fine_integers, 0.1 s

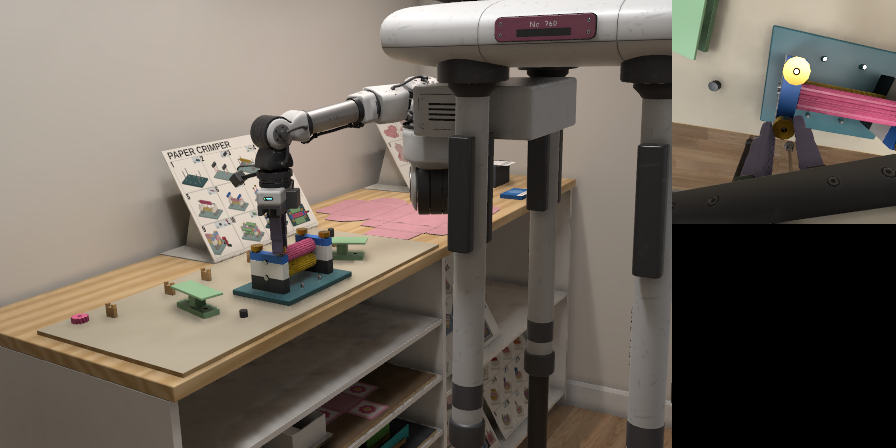R 577 45 981, 0 -1 -100, 41 -91 0, 22. Base. Camera -386 1198 1381, 57 -79 -23, -82 -57 -4
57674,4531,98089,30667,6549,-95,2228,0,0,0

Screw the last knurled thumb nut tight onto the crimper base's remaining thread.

57705,4617,98002,31307,-1201,0,26,-4,-20,-2
